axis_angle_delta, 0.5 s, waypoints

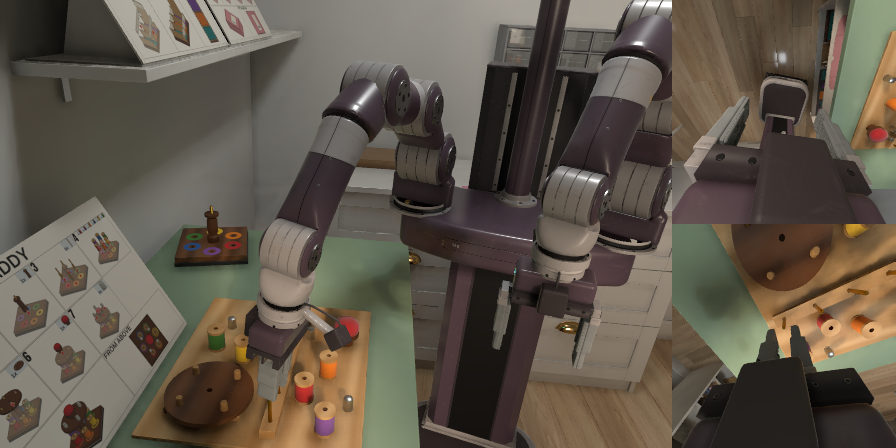R 545 -287 878, 1 -12 -99, -100 -1 0, 21. L 410 56 955, 0 0 -100, 0 -100 0, 94. Base. Camera 1037 -24 1377, -86 -31 -41, -36 93 4

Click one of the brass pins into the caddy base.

right position: 0.0 -0.6 -4.1; rotation: -0.18 0.09 -0.98 0.9
left position: 0.0 0.0 0.0
